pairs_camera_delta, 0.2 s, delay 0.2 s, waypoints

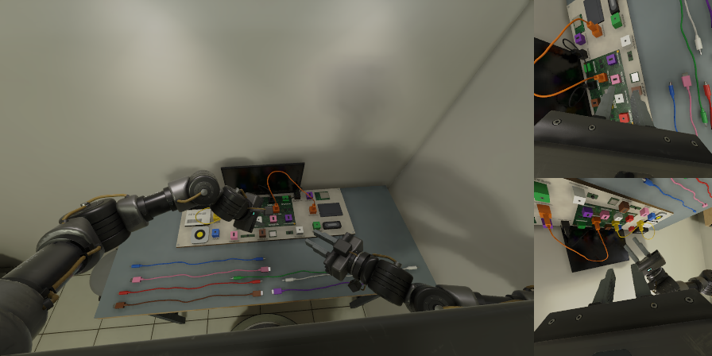R 135 175 631, -67 -27 69, -69 57 -44, 29. L -16 139 752, 42 35 84, -34 92 -21, 29. Base. Head -5 52. Camera 826, 0 -62 -79

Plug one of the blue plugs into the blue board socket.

R: position x=+0 y=+0 z=+0 rotation rx=-0.5 ry=+0.0 rz=+0.0 | L: position x=-11 y=+12 z=-7 rotation rx=+9.5 ry=+12.8 rz=+15.4 | base forward=+0 left=+0 turn_left=+0.0 | head pan=+0.6 tilt=-0.2
